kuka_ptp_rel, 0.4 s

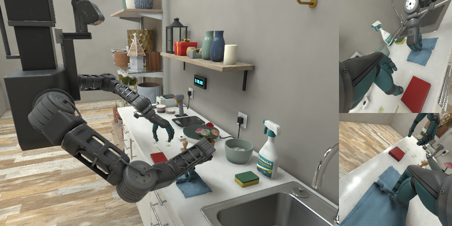R joints 45 35 -52 76 88 -73 -70, 551 -159 925, 1 0 -100, -6 100 0, 1, tips 15 28 124, 18 43 123, 6 44 63, -10 42 56. L joints 79 46 -96 118 43 -51 53, 505 55 1034, 8 -5 -100, -82 57 -10, 52, tips 15 -13 124, 21 -81 125, 4 -80 126, -13 -81 121. Torso joints 457. Base. Camera 134 -1006 1571, 34 88 -33, 93 -36 0

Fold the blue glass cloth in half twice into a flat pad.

R: PTP_REL {A1 2.08, A2 3.15, A3 0.70, A4 8.10, A5 -2.78, A6 -1.40, A7 11.44}
R: GRIP(0.0)
R: SET_thumb({thumb_x 0.8, thumb_y 1.2, thumb_z -0.9})
L: PTP_REL {A1 -0.01, A2 -0.13, A3 0.02, A4 -0.13, A5 -0.02, A6 0.02, A7 0.03}
L: GRIP(52.3)
